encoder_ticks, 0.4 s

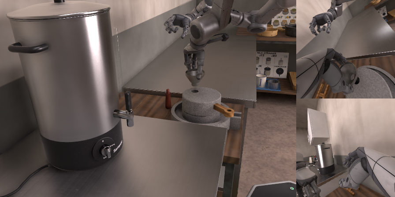R joints -11 57 18 120 113 -38 0, 528 -382 1127, 27 82 -50, 88 1 48, 47, tips 13 19 134, 26 82 136, 7 83 136, -11 43 71. L joints 120 9 -125 104 144 8 -20, 494 -181 999, -3 -4 -100, -10 99 -4, 72, tips 11 -7 134, 26 -95 136, 7 -96 135, -11 -46 60. Torso joints 829. Base. Camera 787 819 1366, -8 -90 -42, -99 11 -5
1926,2697,2252,3411,3332,1617,2049,47,13,19,134,26,82,136,7,83,136,-11,43,71,3413,2153,625,3231,3686,2144,1820,72,11,-7,134,26,-95,136,7,-96,135,-11,-46,60,829,0,0,2048

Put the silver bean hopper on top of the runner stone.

1927,2705,2256,3403,3329,1607,2041,47,13,19,134,26,82,136,7,83,136,-11,44,71,3436,2120,612,3219,3731,2138,1794,58,11,-32,132,25,-83,135,7,-83,134,-11,-46,60,829,0,0,2048
